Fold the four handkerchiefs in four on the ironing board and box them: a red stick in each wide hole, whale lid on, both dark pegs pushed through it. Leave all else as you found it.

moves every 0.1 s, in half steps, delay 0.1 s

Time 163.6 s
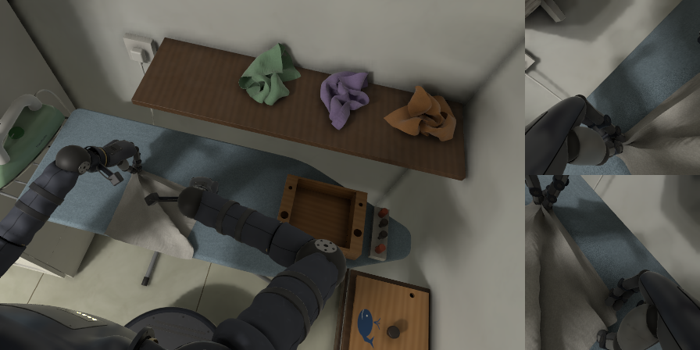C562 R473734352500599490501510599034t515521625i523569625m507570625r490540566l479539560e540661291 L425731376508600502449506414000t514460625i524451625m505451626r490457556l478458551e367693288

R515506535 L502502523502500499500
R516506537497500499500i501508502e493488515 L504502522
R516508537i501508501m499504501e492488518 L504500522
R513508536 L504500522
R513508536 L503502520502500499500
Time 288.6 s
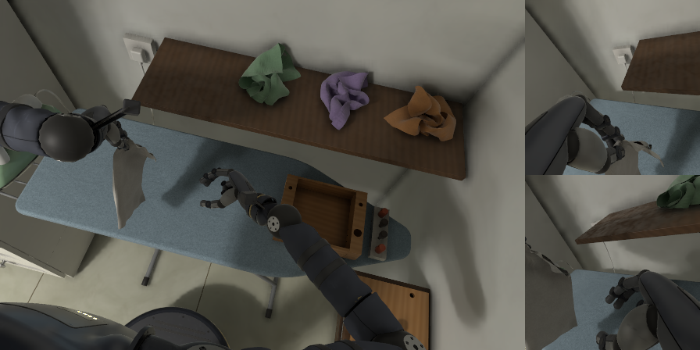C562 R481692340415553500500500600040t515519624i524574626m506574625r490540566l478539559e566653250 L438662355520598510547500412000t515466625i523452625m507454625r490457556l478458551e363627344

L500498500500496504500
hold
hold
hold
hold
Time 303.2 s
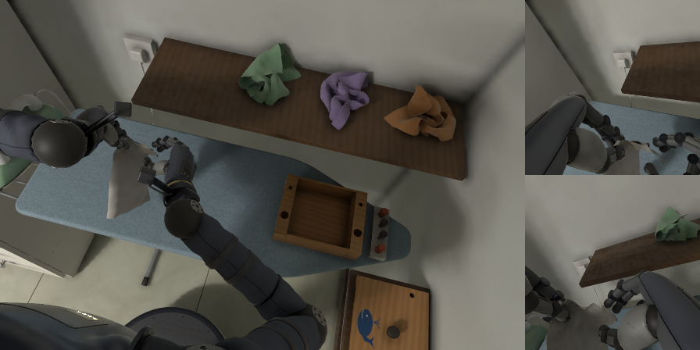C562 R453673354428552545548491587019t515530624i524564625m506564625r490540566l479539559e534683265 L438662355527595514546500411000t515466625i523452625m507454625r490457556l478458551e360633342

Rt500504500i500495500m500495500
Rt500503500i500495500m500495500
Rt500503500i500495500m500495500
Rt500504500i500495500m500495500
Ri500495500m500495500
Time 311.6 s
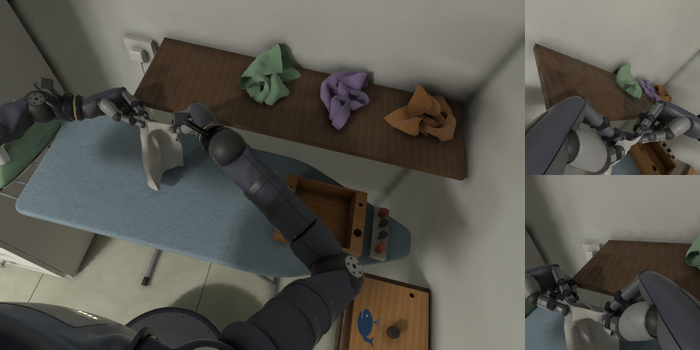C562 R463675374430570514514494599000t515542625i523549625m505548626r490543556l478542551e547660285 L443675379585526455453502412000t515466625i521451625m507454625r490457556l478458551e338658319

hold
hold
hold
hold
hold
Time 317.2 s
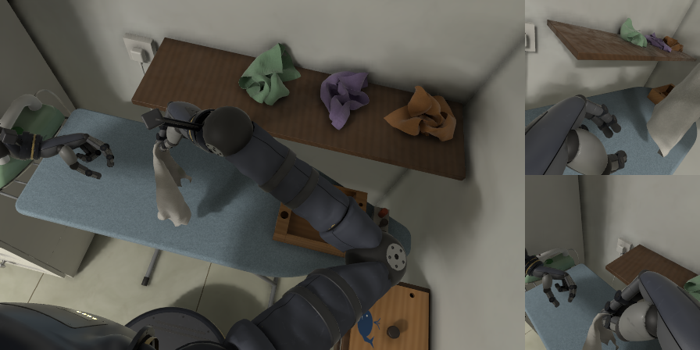C562 R464646344451587490478499598000t515542625i523549625m505548627r490543556l478542551e557638287 L417695355569557456446500416025t515473624i524433625m507433626r490459566l479460560e316646303

hold
hold
hold
hold
hold
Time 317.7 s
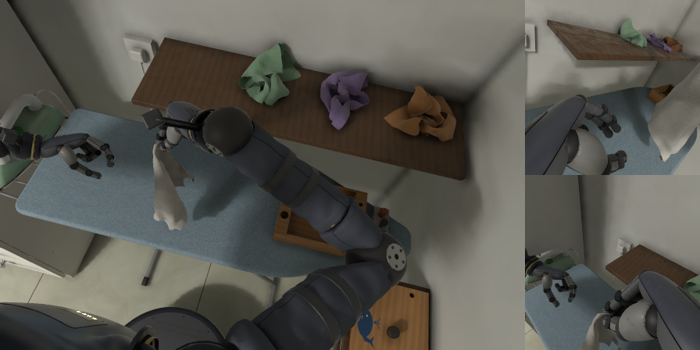C562 R464646344451587490478499598000t515542625i523549625m505548627r490543556l478542551e557638287 L417695355569557456446500416025t515473624i524433625m507433626r490459566l479460560e316646303

hold
hold
hold
hold
hold
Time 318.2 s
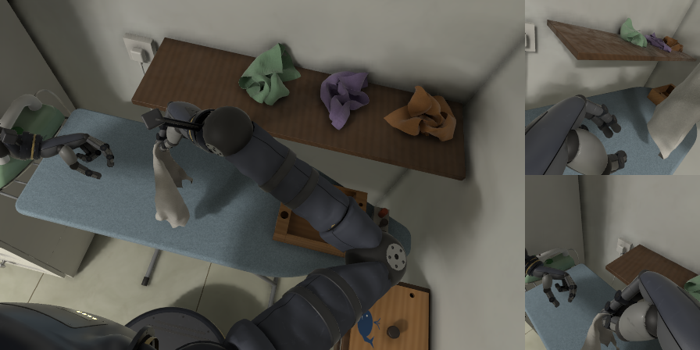C562 R464646344451587490478499598000t515542625i523549625m505548627r490543556l478542551e557638287 L417695355569557456446500416025t515473624i524433625m507433626r490459566l479460560e316646303

hold
hold
hold
hold
hold
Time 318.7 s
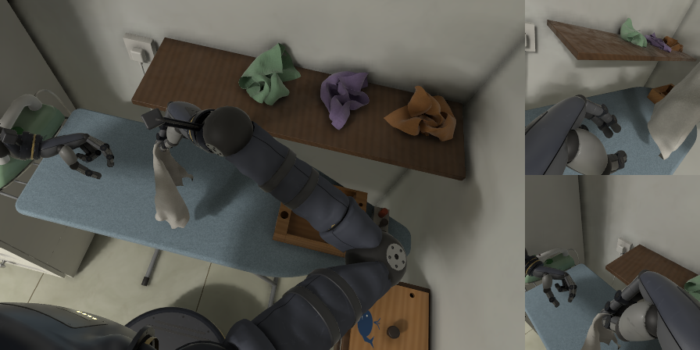C562 R464646344451587490478499598000t515542625i523549625m505548627r490543556l478542551e557638287 L417695355569557456446500416025t515473624i524433625m507433626r490459566l479460560e316646303

hold
hold
hold
hold
hold
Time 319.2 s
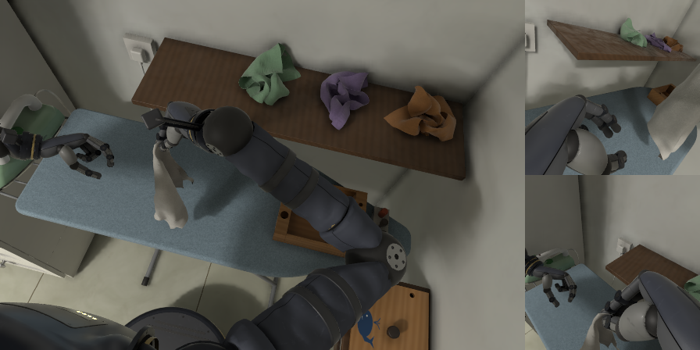C562 R464646344451587490478499598000t515542625i523549625m505548627r490543556l478542551e557638287 L417695355569557456446500416025t515473624i524433625m507433626r490459566l479460560e316646303

hold
hold
hold
hold
hold
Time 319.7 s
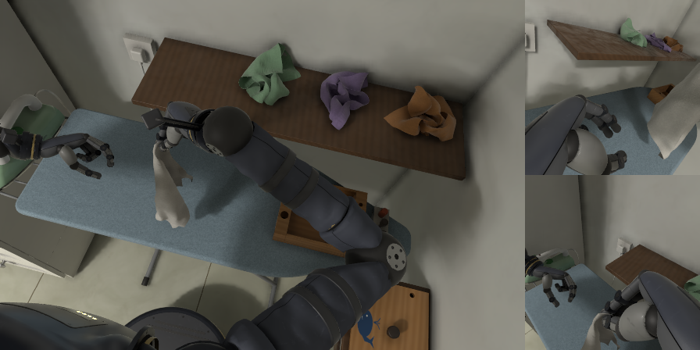C562 R464646344451587490478499598000t515542625i523549625m505548627r490543556l478542551e557638287 L417695355569557456446500416025t515473624i524433625m507433626r490459566l479460560e316646303

R500498500500494500500 L502500499
R498498501502486499500 L503500501
R498500501502480499500 L503502503
R498500501502476499500 L503502503497502499500
R496500501502472499500 L505502502
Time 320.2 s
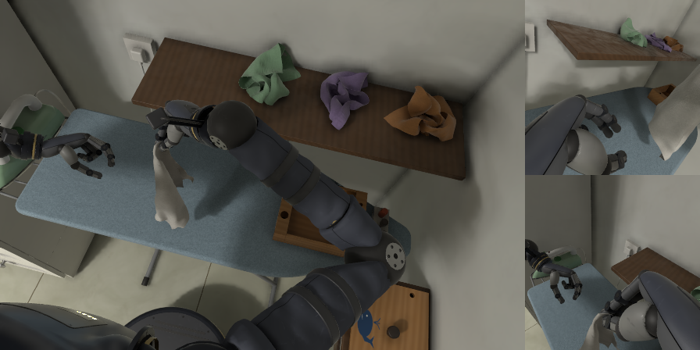C562 R464646344453587484465498594000t515542625i523549625m505549627r490543556l478542551e556638287 L418695355569557455445500416025t515473624i524433625m507433626r490459566l479460560e317647303

R496500501502470499500 L506502504
R496498501502468499500 L506504504500502500500
R498498501504468499500 L505502502
R498500501504468499500 L505502502
R497500499502470499500 L506502504499502498500
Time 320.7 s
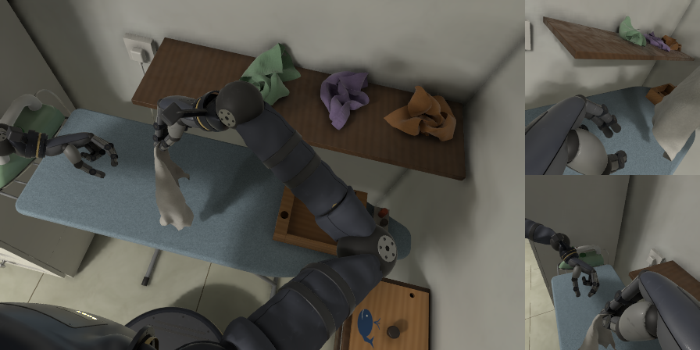C562 R464646344461588473439497579000t514542625i523549625m505549627r490543556l478542551e553639291 L419696356568557454444500417025t515473624i524433625m507433626r490459566l479460560e318648304

R496500500502470499500 L506502504
R496500501501468497500 L506502504
R496498501503468497500e481492524 L505502502500502500500
R496498500504470499500 L505502502
R496500500502470499500 L505502502
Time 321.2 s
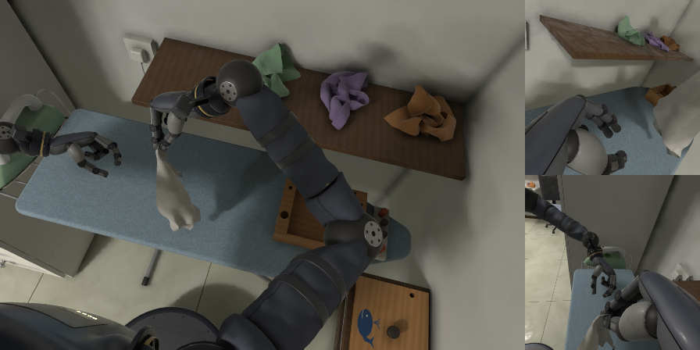C562 R463646344471589465419496558000t514542625i523549625m505550627r490543556l478542551e548638297 L421697357568556452443500418025t515473624i524433625m507433626r490459566l479460560e320650306

R497500499502468499500 L505500502
R497500499502468499500 L506502504499502498500
R496500500504470499500 L506502504
R496500500503470497500 L505502502
R496500500501470497500 L505502502500502500500
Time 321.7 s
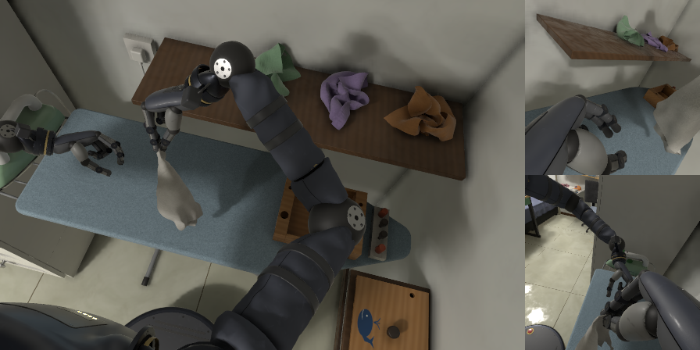C562 R462646344483590460405497532000t514542624i523549625m506550627r490543556l478542551e541638303 L422697358568555452442500418025t515473624i524433625m507433626r490459566l479460560e322652307

R496498500502468499500 L505502502
R496498500502468499500 L505502502499502498500
R497500499504470499500 L504502505
R497500497504470499500 L504502505
R495498498501468497500 L505502502500502500500
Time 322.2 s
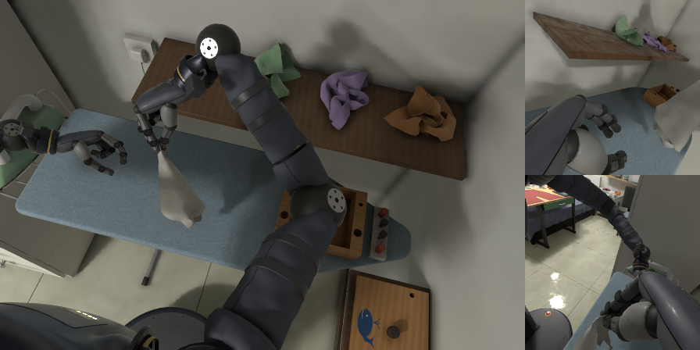C562 R462646343496591460400497503000t513542624i523549625m506550627r490543556l478542551e533636309 L424698359568554450441500419025t515473624i524433625m507433626r490459566l479460560e323653308

R496500500501468497500 L507502502
R496500500502470499500e473482519 L505502502
R497500497502470499500e480474516 L505502502497502499500
R497498497504468499500e480466516 L505502502
R497498497504470499500e483466513 L506502504
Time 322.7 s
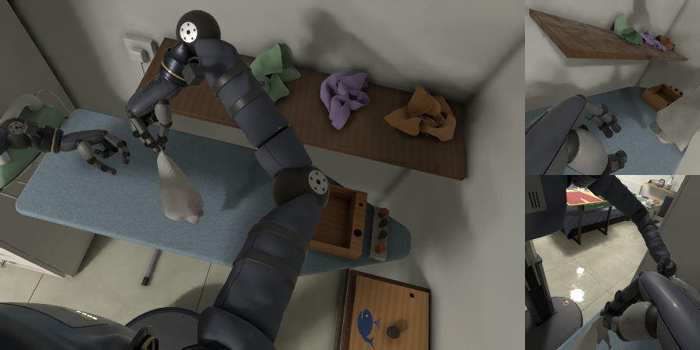C562 R461646343509592462404499473000t513542624i523549625m506551628r490543556l478542551e526630314 L425698360567553448439499420025t515473624i524433625m507433626r490459566l479460560e325654309

R497500497502474499500e485466512 L505502502
R497500499502478499500e488470509 L505502502
R498500501502482499500e486474509 L503500501500502500500
R499500498500488500500 L503500501
R499500498500494500500
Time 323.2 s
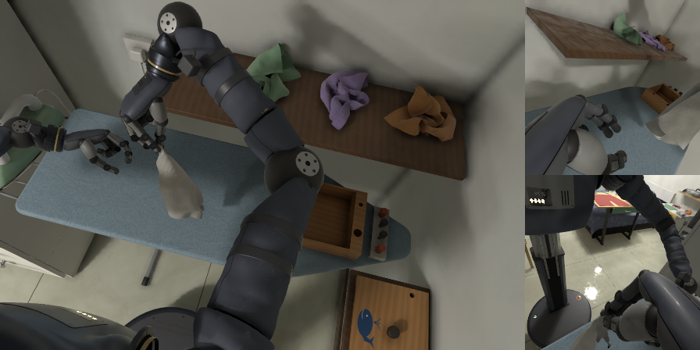C562 R461646343517593466411500455000t513542624i522548625m506551628r490543556l478542551e523623317 L426699361567553448439499421025t515473624i524433625m507433626r490459566l479460560e327655310

hold
hold
hold
hold
hold
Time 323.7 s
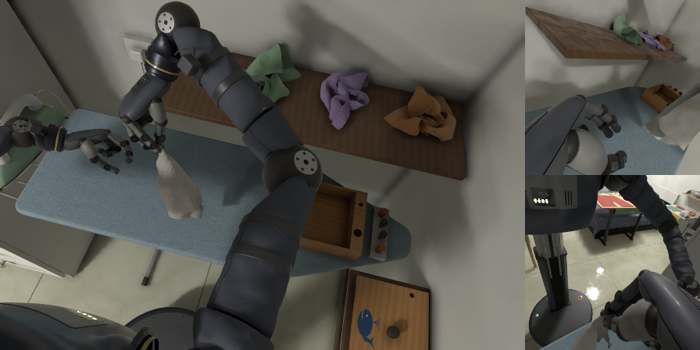C562 R461646343517593466411500454000t513542624i522548625m506551628r490543556l478542551e522623317 L426699361567553448439499421025t515473624i524433625m507433626r490459566l479460560e327655310

hold
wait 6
R501500497500494500500e497488503 L499498498
R501500497499488503500e495482504 L500498496
R499498496497484503500e493480503 L500498496
R498500494498482505500e489480506 L502498495
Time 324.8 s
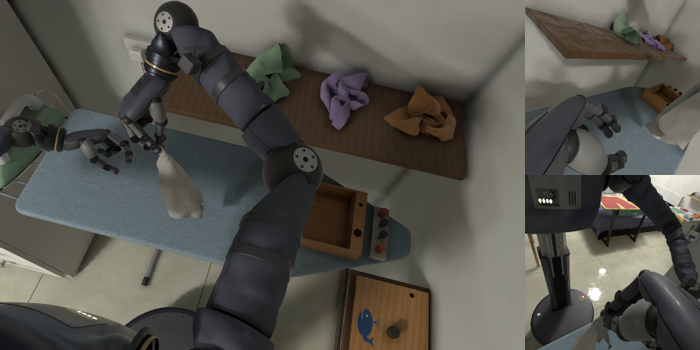C562 R461646342518593467414498449000t513542624i522548625m506551628r490543556l478542551e522620317 L426699360567553448439499421025t515473624i524433625m507433626r490459566l479460560e326655310

R498500494498478505500e489480504 L502496493
R499500492498476505500e489480504 L502498493
R499498492498476505500e487476505 L502496493e499502498
R498498494498476505500e485476506 L502496493e495494498
R498500494496476506500e481480505 L502496493
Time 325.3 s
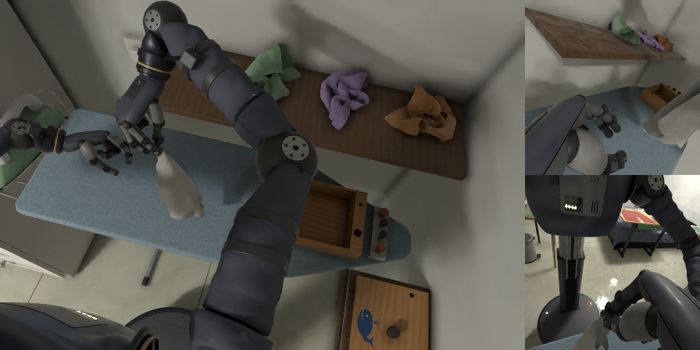C562 R460646341520593469427493432000t513542624i522548625m506551628r490543556l478542551e518614319 L427698359567553448439499421025t515473624i524433625m507433626r490459566l479460560e325654310

R499500492496476506500 L502496493501500497500
R500500494498478505500 L502498493
R499500492498476505500e484488504 L502496493
R499500492496476506500e484468502 L502496493
R500500494496476506500e481460501 L502498493
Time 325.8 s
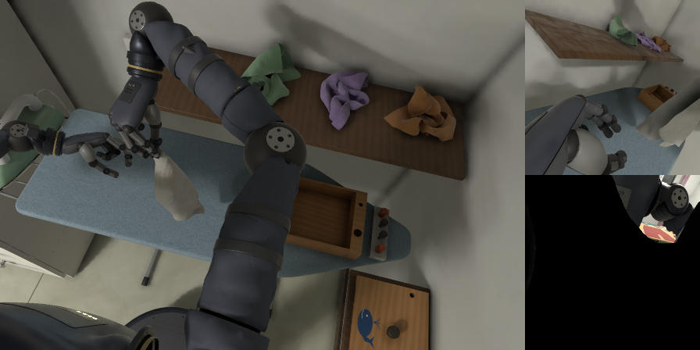C562 R460646339522593471444487418000t513542624i522548625m506551628r490543556l478542551e513609320 L427697357567553448439500421025t515473624i524433625m507433626r490459566l479460560e324653309

R498500494498480505500e483466500 L502498493
R498498494500482504500e485468499 L500496496
R499500496500486504500e489474498 L500498496
R499500498499492503500
R502498499498496501500
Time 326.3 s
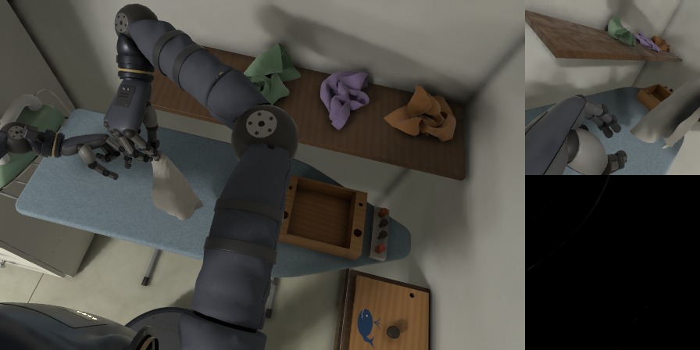C562 R460646338523594473459484410000t513542624i522548625m506551628r490543556l478542551e510602320 L427696355567553448439500421025t515473624i524433625m507433626r490459566l479460560e324653308

R502500499500498500500
hold
hold
hold
hold
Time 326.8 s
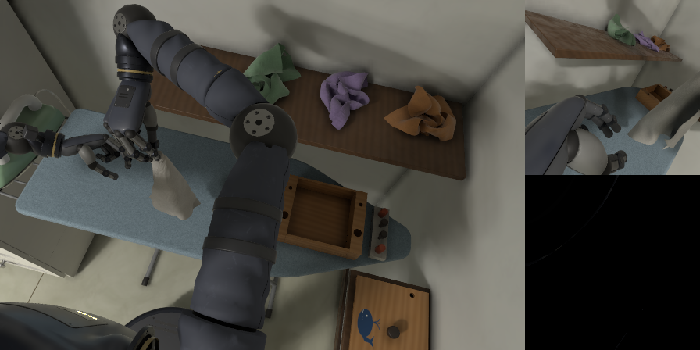C562 R460646338523594473460484410000t513542624i522548625m506551628r490543556l478542551e510602320 L427696355567553448439500421025t515473624i524433625m507433626r490459566l479460560e324653308

hold
hold
hold
hold
hold
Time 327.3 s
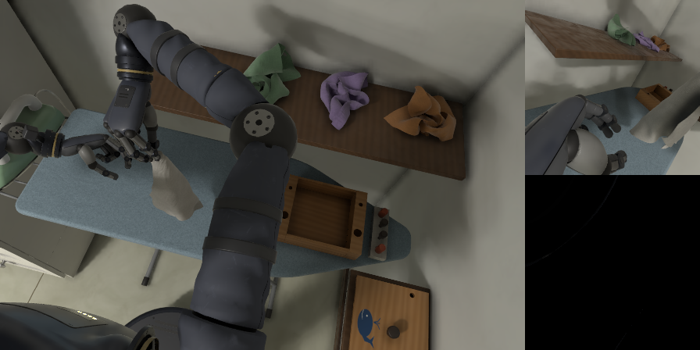C562 R460646338523594473460484410000t513542624i522548625m506551628r490543556l478542551e510602320 L427696355567553448439500421025t515473624i524433625m507433626r490459566l479460560e324653308

hold
hold
hold
hold
hold
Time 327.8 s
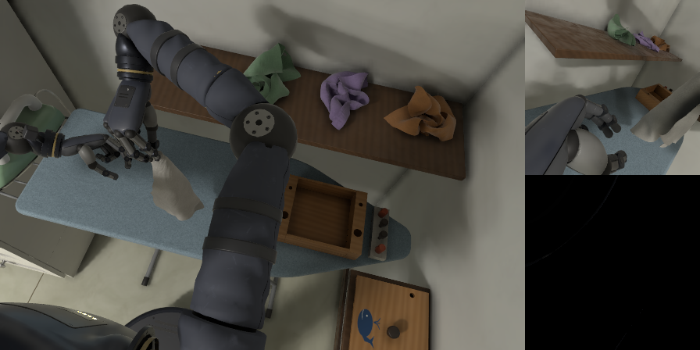C562 R460646338523594473460484410000t513542624i522548625m506551628r490543556l478542551e510602320 L427696355567553448439500421025t515473624i524433625m507433626r490459566l479460560e324653308

hold
hold
hold
hold
hold
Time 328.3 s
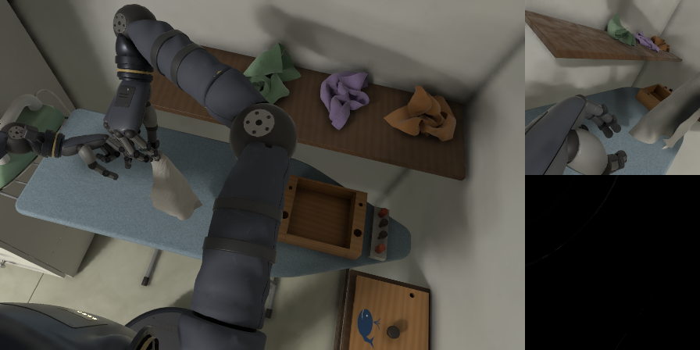C562 R460646338523594473460484410000t513542624i522548625m506551628r490543556l478542551e510602320 L427696355567553448439500421025t515473624i524433625m507433626r490459566l479460560e324653308

hold
hold
L507492491500498500500
L515486484
L521484477500496500500
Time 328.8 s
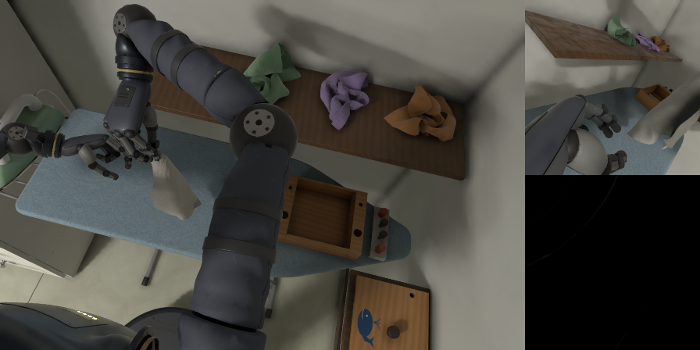C562 R460646338523594473460484410000t513542624i522548625m506551628r490543556l478542551e510602320 L428695354568552449439500420025t515473624i524433625m507433626r490459566l479460560e323652308

L527484471499494498500
L534486466497494499500
L538488464497494499500
L540492464499494498500
L541496466499494498500
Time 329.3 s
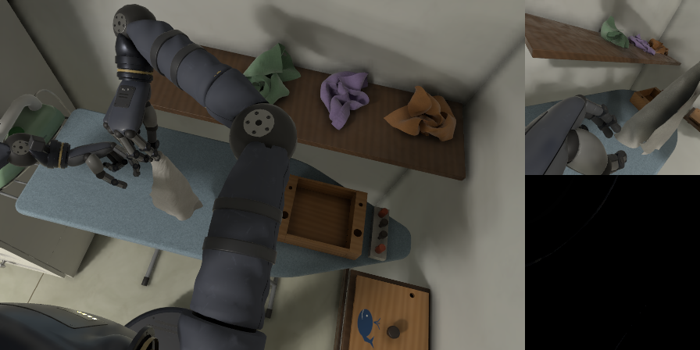C562 R460646338523594473460484410000t513542624i522548625m506551628r490543556l478542551e510602320 L437692346571551452444500417025t515473624i524433625m507433626r490459566l479460560e323650309

L543502467e514488525
L542508469499496498500e518488530
L536516476e520498525
L529520481
L521516488
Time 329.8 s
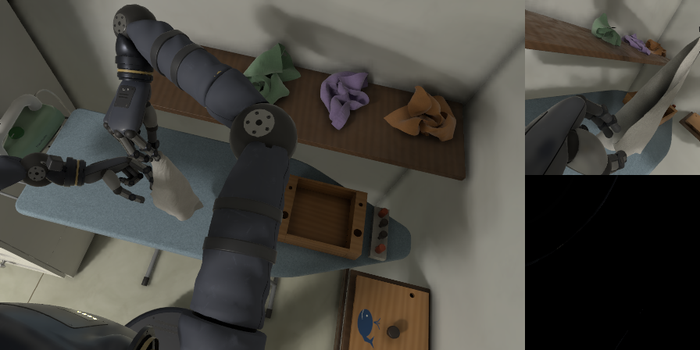C562 R460646338523594473460484410000t513542624i522548625m506551628r490543556l478542551e510602320 L448694338573550454446500416025t515473624i524433625m507433626r490459566l479460560e327649315

L514514491
hold
hold
hold
L500500500
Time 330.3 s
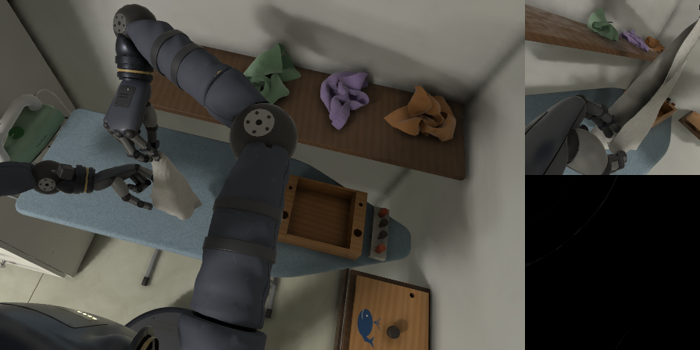C562 R460646338523594473460484410000t513542624i522548625m506551628r490543556l478542551e510602320 L450696336573550454446500416025t515473624i524433625m507433626r490459566l479460560e329650317

Lt500496500i500504500m500505500
Lt500495500m500506500
Li500505500m500506500
Lt500496500i500505500m500506500
Lt500496500i500505500m500506500
Lt500496500i500505500m500506500
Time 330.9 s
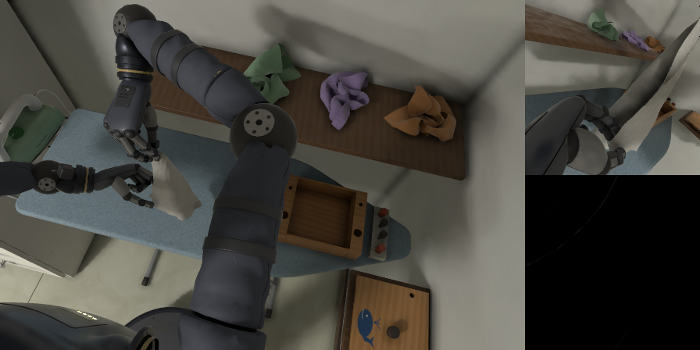C562 R460646338523594473460484410000t513542624i522548625m506551628r490543556l478542551e510602320 L450696336573550454446500416012t515468624i524440625m507441626r490459566l479460560e329650317

Lt500496500i500505500m500506499
Lt500496500i500505500m500506499
Lt500496500i500505500m500504500
Lt500495500i500505500m500503500
Lt500495500i500505499m500505500
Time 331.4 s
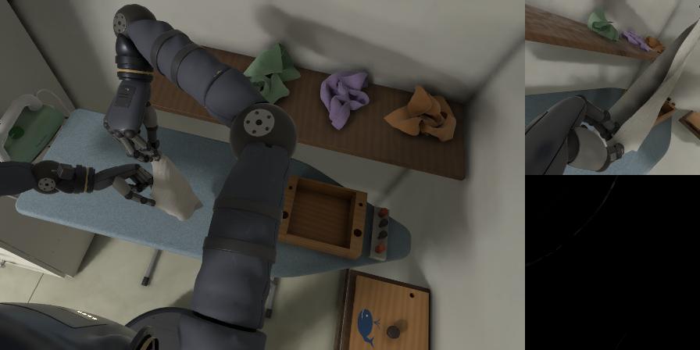C562 R460646338523594473460484410000t513542624i522548625m506551628r490543556l478542551e510602320 L450696336573550454446500416000t515462624i524447626m507449625r490459566l479460560e329650317

Lt500495500i500506499
Lt500493499
Lt500491497i499503499m499505497
Lt501482494i497507498m498509495r500500498l500500498
Lt502474489i496511495m498513492r500500497
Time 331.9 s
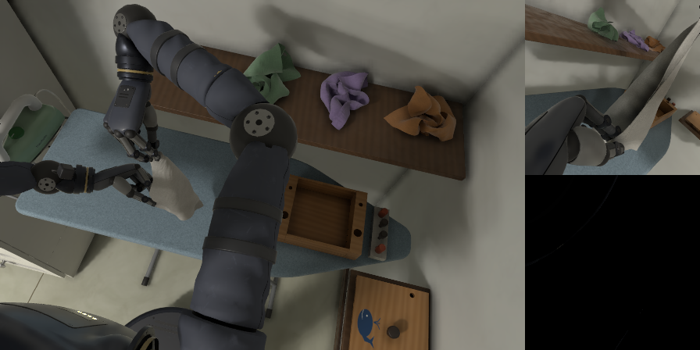C562 R460646338523594473460484410000t513542624i522548625m506551628r490543556l478542551e510602320 L450696336573550454446500416000t515461626i524450625m507450627r490459566l479460560e329650317

Lt503472488i496512495m498514492l501500497
Lt503474489r500500497
Lm501511494r500500497l501500498
Ll500500498
Lr500500497l500500498
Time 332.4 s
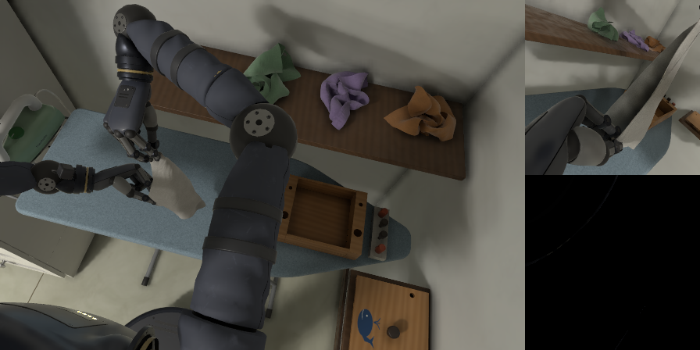C562 R460646338523594473460484410000t513542624i522548625m506551628r490543556l478542551e510602320 L450696336573550454446500416000t515458625i524451625m505452625r490460561l479460555e329650317

Ll500500498
Lr500499497l500499498
Ll500499498
Lr500499498l500499498
Lr500499498
Ll500499499
Lr499499499l500499499
Lr499499499
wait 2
R502500499500506500500e506492498 L496498501501504502500
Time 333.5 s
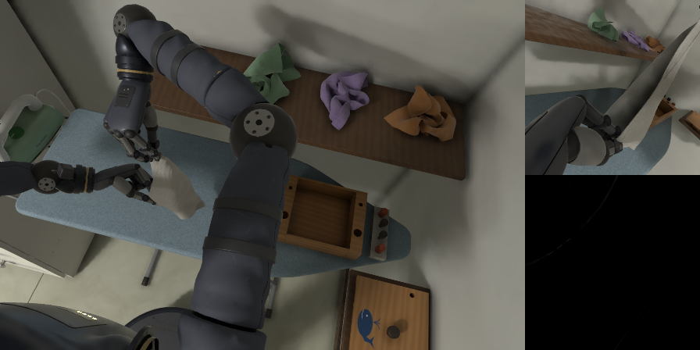C562 R460646338523594473460484410000t513542624i522548625m506551628r490543556l478542551e510602320 L450696336573550454446500416000t515458625i524451625m505452625r490458556l478458551e329650317

R502502499501514497500 L491494503501506504500r500499500
R504504500501522497500 L486490507503506503500
R506508500501526497500 L483488506504508505500
R508508499503530497500 L482488509504510505500
R509508501503532497500 L482486509504512505500
